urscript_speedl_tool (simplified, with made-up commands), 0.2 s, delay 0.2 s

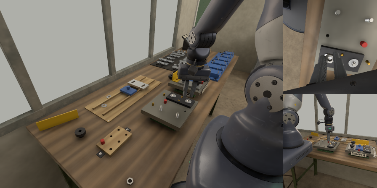R 202 323 508, -1 100 -1, -99 -1 12, 16. Base. Camera 438, 1 54 84, 100 -2 0

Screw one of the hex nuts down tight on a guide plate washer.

speedl(in_tool([-0.009, -0.002, 0.025, -0.01, 0.02, -0.01]), a=5)
rq_move(254)
set_base([0.000, 0.000, 0.00])
